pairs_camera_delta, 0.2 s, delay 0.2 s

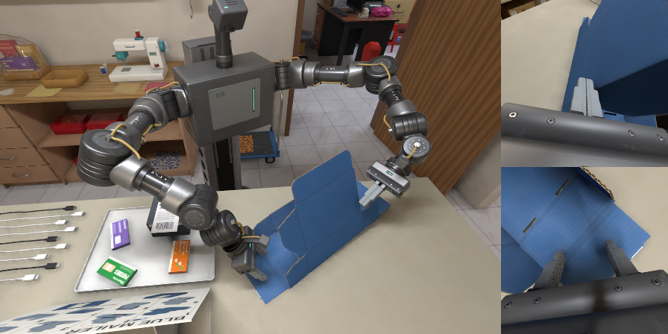R 34 280 707, 53 63 56, -3 68 -74, 66. L 340 105 729, -68 73 6, -55 -56 61, 0. Base. Camera 1544, -1 -73 -68

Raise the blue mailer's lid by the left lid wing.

R: position x=+0 y=+8 z=+6 rotation rx=+0.2 ry=-0.2 rz=+0.5 | L: position x=+43 y=+52 z=-57 rotation rx=-0.1 ry=-17.0 rz=-15.8 grip=+5 | base forward=+0 left=+0 turn_left=+0.0
